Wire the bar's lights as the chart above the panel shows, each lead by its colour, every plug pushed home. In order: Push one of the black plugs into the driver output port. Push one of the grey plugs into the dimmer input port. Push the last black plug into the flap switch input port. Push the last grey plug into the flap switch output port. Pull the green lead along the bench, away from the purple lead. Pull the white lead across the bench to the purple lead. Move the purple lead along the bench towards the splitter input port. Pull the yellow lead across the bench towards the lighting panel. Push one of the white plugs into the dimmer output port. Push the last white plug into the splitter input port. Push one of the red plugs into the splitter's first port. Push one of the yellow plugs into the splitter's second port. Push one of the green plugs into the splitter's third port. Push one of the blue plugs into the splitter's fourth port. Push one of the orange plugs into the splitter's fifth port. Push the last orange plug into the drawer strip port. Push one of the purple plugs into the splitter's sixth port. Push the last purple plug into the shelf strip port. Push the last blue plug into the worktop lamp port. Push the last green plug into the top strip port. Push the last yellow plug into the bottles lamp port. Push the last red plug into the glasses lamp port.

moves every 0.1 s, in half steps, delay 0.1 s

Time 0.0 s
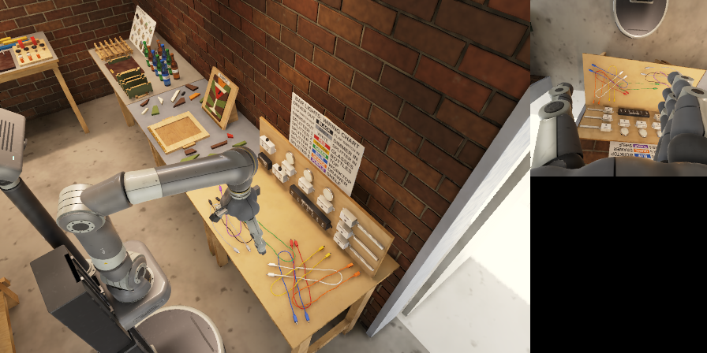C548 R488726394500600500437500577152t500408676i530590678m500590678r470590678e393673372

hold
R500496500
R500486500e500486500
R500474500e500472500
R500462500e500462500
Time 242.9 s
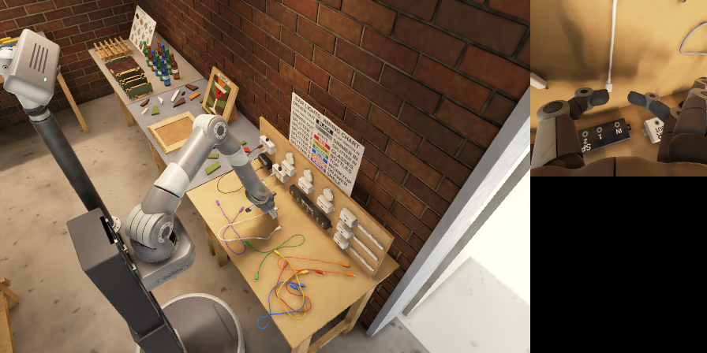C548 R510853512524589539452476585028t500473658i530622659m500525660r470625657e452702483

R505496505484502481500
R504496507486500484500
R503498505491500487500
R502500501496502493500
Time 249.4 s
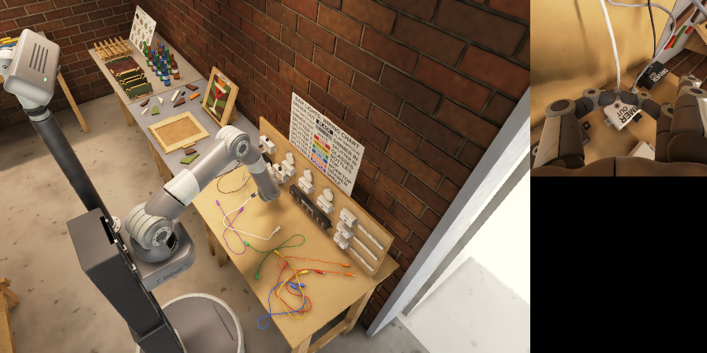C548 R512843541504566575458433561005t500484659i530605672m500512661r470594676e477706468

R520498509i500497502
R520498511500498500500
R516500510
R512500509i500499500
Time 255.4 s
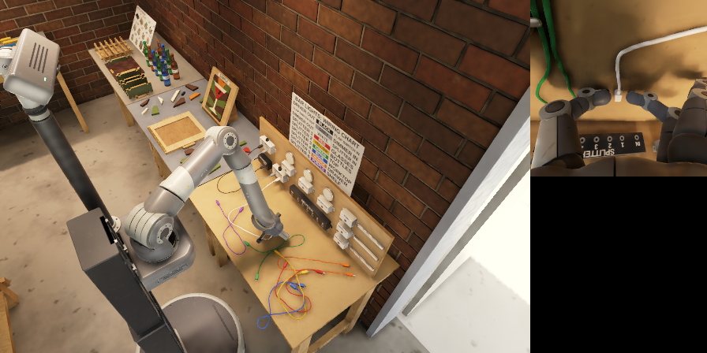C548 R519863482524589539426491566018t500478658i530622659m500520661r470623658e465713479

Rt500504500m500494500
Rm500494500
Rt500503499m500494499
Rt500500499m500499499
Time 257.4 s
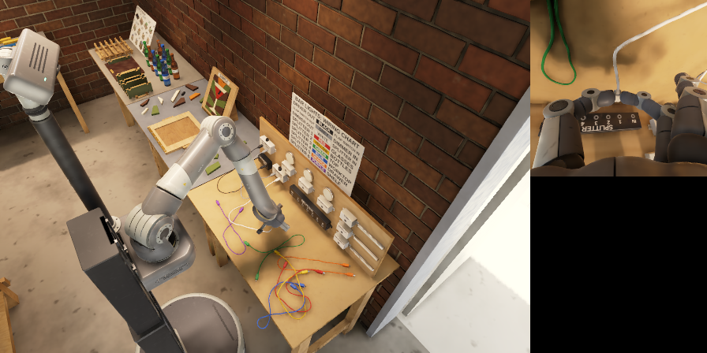C548 R520843488519587544429481568006t500483657i530600675m500512660r470599675e464694473

R508468587535518534500
R509490593537520534500
R510508589538518530500
R517530579531514525500
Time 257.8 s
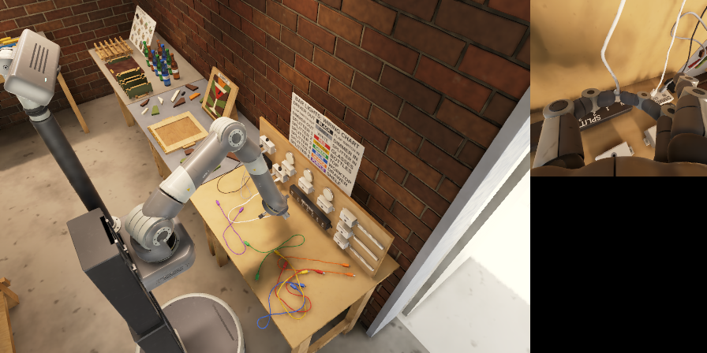C548 R521839508508577564448449568006t500483657i530598675m500512660r470599675e477696463

R525544562523510516500
R525546546516506510500e532568496
R519538530511504505500
R511522515
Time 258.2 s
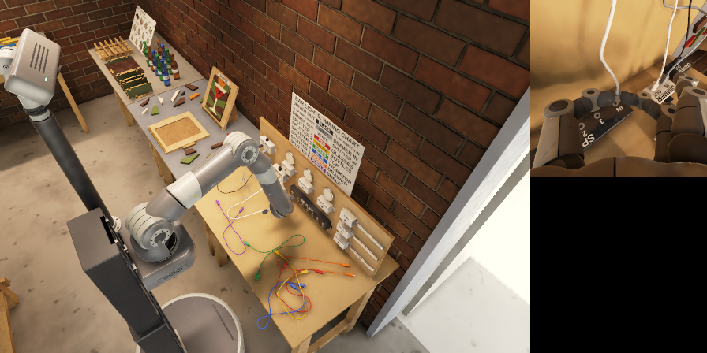C548 R526848519505569572456436564006t500483657i530598675m500512660r470599675e484709462

hold
hold
R500500500
hold
hold
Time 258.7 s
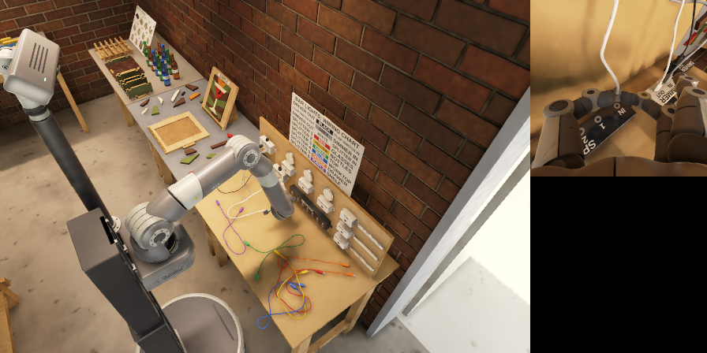C548 R527849519505568573457436563006t500483657i530598675m500512660r470599675e485711461

R510502511499496502500
R519504522499492502500
R524504521
R521502516
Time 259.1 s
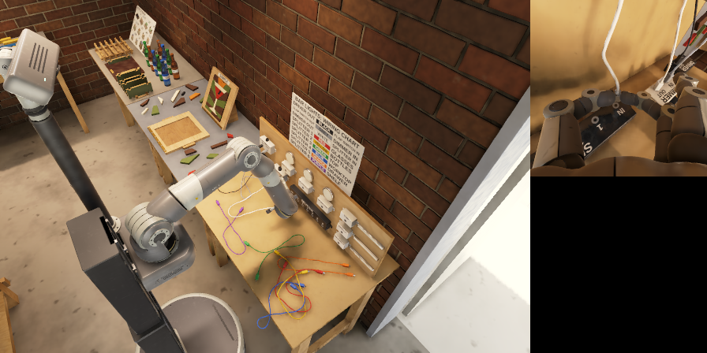C548 R530850523502569573455436562006t500483657i530598675m500512660r470599675e485714461

R516498510
R512498509
R511502507
R509502506
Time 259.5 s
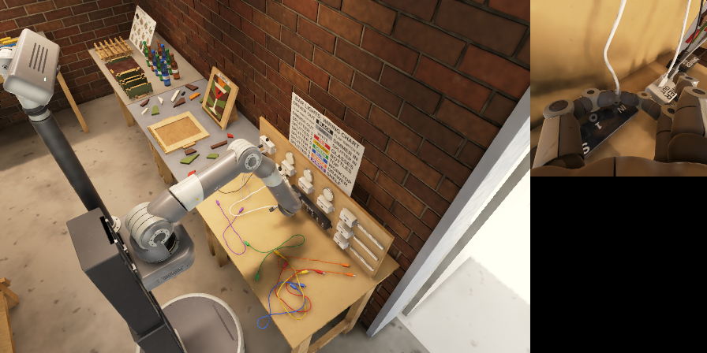C548 R533850524502568573455436562006t500483657i530598675m500512660r470600675e486716461

R508502510
R508502510
R510500511
R511500513
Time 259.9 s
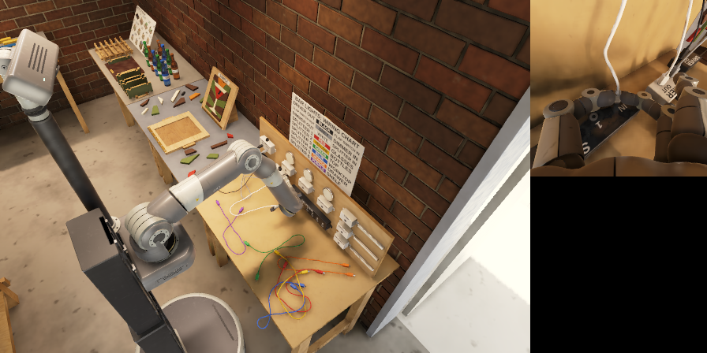C548 R534850525502568573455435562006t500483657i530598675m500512660r470599675e486716461

R513500514
R512500516
R511500513i500499500m500475483
R511498513
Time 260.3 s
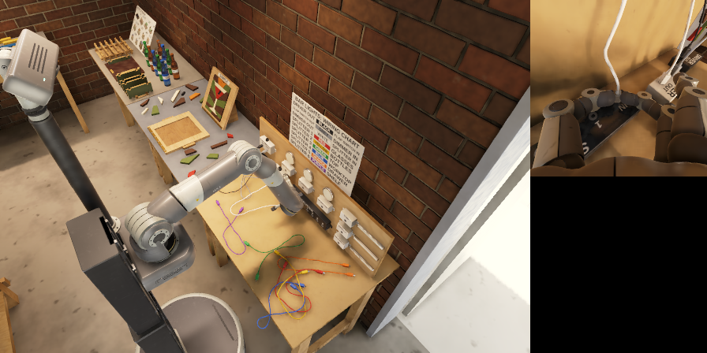C548 R535850525502568573455435562006t500483657i530598675m500512660r470600675e486717461

R513500514
R515500514i500498501m500476484
R514498516
R516498517
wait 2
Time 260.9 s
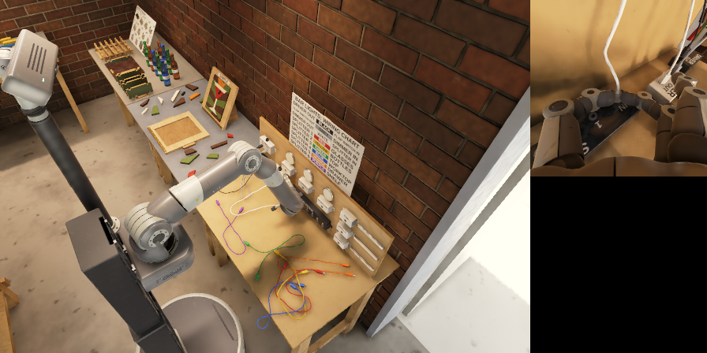C548 R535850526502568573455435562006t500483657i530595676m500512659r470600675e486717461

R508498510t500508496m500487493
R500498506t500500499m500499500r500499500
R499498504498498499500t500498500m500501500r500501500
R499498502t500497500m500502500r500501500
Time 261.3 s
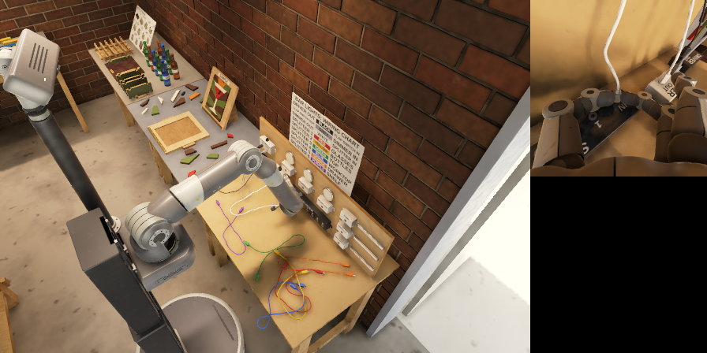C548 R535850526502568573455436562009t500481657i530595676m500513660r470600675e486716461

R490488489t500497500m500503500
R481474470t500493500i500509496m500509500r500506496
R483460448499504498500i500517491r500515490
R491456432495510497500t500497501i500517490r500516489e486434490
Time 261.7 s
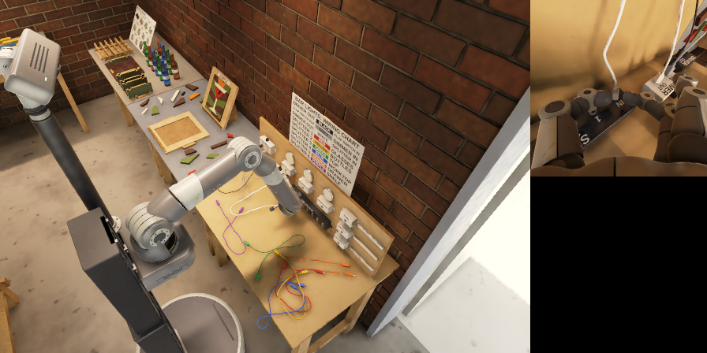C548 R532844519504569572455436563021t500476657i530604672m500520660r470607671e486709460

R510458414489518495500i500512492r500515488e482432491
R526462399484526492500i500508494r500510492e477434492
R537474390480532491500i500508494r500507494
R540486384478536490500r500504497
